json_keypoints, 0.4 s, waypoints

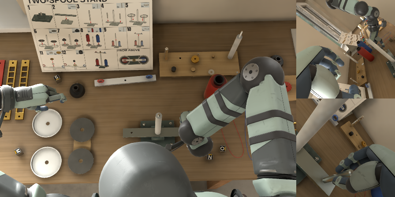R 371 -88 857, 0 1 -100, 100 4 0, 6, tips 12 27 105, 20 45 105, 4 48 106, -8 36 47. L 383 278 1074, 9 -41 -91, -19 89 -42, 28, tips 13 -11 90, 13 -67 91, 5 -36 62, -8 -34 55. Base. Camera 77 30 1935, 35 0 -94, -3 -100 -1
{"right": {"points": [370.7, -88.7, 976.6, 357.5, -88.1, 856.6, 384.0, -87.0, 856.6], "thumb": [12.0, 27.5, 104.9], "index": [19.7, 45.2, 104.6], "middle": [4.4, 47.9, 106.3], "ring": [-8.2, 35.8, 47.4]}, "left": {"points": [372.1, 328.0, 1182.3, 378.1, 299.5, 1063.5, 387.3, 257.3, 1083.6], "thumb": [13.2, -11.4, 90.4], "index": [13.0, -67.2, 91.3], "middle": [5.5, -36.1, 62.0], "ring": [-8.4, -33.7, 55.2]}, "base": [0.0, 0.0, 0.000]}

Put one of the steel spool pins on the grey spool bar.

{"right": {"points": [371.1, -88.4, 975.1, 351.1, -95.0, 855.3, 388.8, -82.1, 854.9], "thumb": [12.6, 21.4, 104.9], "index": [20.7, 55.4, 105.7], "middle": [4.4, 58.6, 105.4], "ring": [-8.2, 34.7, 51.4]}, "left": {"points": [372.1, 328.0, 1182.2, 378.2, 299.5, 1063.4, 387.3, 257.4, 1083.4], "thumb": [13.1, -11.4, 90.2], "index": [12.8, -67.7, 91.3], "middle": [5.5, -36.6, 61.8], "ring": [-8.4, -33.6, 54.4]}, "base": [0.0, 0.1, 0.000]}
